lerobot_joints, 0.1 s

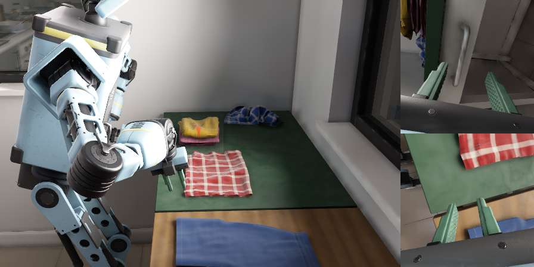R joints 55 68 -67 143 49 -72 -18, 308 -224 881, 23 21 -95, 97 -1 23, 31. L joints 37 66 -129 100 -76 -97 61, 158 428 740, 95 1 -30, -30 1 -95, 60. Torso joints 475. Base. Camera 324 -1400 1533, 4 92 -38, 100 -5 0
{"right_j1.pos": 55.1, "right_j2.pos": 68.2, "right_j3.pos": -67.5, "right_j4.pos": 142.6, "right_j5.pos": 49.3, "right_j6.pos": -72.0, "right_j7.pos": -17.9, "right_grip.pos": 28, "left_j1.pos": 37.2, "left_j2.pos": 66.1, "left_j3.pos": -129.4, "left_j4.pos": 100.5, "left_j5.pos": -76.4, "left_j6.pos": -97.0, "left_j7.pos": 61.2, "left_grip.pos": 54, "t1.pos": 475.5, "forward.pos": 0.0, "left.pos": 0.0, "turn_left.pos": 0.0}

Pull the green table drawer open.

{"right_j1.pos": 55.2, "right_j2.pos": 68.1, "right_j3.pos": -67.5, "right_j4.pos": 142.6, "right_j5.pos": 49.3, "right_j6.pos": -72.0, "right_j7.pos": -17.9, "right_grip.pos": 28, "left_j1.pos": 37.4, "left_j2.pos": 66.2, "left_j3.pos": -129.2, "left_j4.pos": 100.1, "left_j5.pos": -76.5, "left_j6.pos": -97.0, "left_j7.pos": 61.4, "left_grip.pos": 45, "t1.pos": 475.3, "forward.pos": 0.0, "left.pos": 0.0, "turn_left.pos": 0.0}
